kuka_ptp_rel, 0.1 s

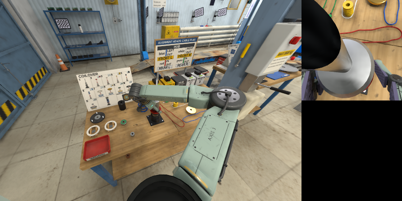R joints 29 104 -95 118 -110 97 -52, 721 137 128, 49 -31 -82, -63 -78 -8, 78. Torso joints 606. Base. Head 17 41. Camera 236 25 624, 72 22 -65, 30 -96 0

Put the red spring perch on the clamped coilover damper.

PTP_REL {A1 -3.09, A2 1.21, A3 -2.17, A4 -4.71, A5 4.91, A6 1.79, A7 7.33}
GRIP(65.9)
SET_torso({t1 1.2})
